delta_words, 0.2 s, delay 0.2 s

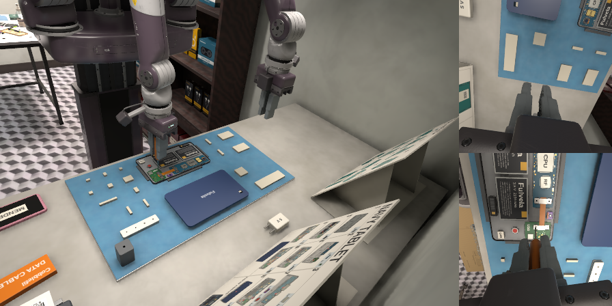R -129 485 608, 0 100 -1, 79 0 -61, 16. L 155 362 683, 0 100 0, -64 0 77, 14. Base. Camera 578, 9 60 79, 99 -14 0

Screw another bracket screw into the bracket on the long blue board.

R down 2 near 1 cw 56 close 7 L right 0 B500500500
